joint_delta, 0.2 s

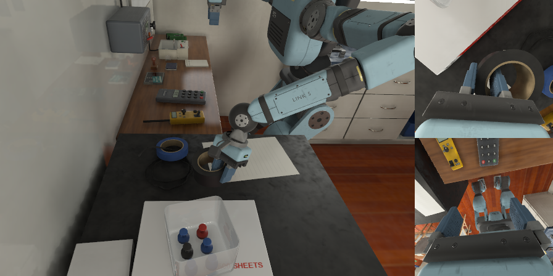R joints 106 14 -89 108 -73 90 -85, 431 35 345, 0 0 -100, 0 -100 0, 94. L joints 10 100 -41 104 70 -46 63, 441 712 91, 28 24 -93, 65 -76 0, 28. Torso joints 413. Camera 533 1217 604, -7 -79 -61, -100 5 5

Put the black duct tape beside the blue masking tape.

R500500500499500500500500 L518457564474550394477472
